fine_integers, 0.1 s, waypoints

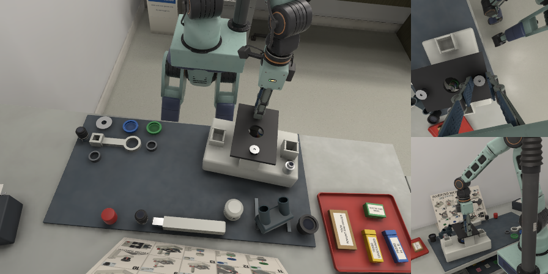R 338 203 178, 0 0 -100, -100 10 0, 33. Base. Camera 862 56 767, -56 -1 -83, -9 99 5
33783,20291,17834,-21060,23261,-16,3346,0,0,0

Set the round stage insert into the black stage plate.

33800,20293,17837,-21191,23145,-8,3343,43,4,4
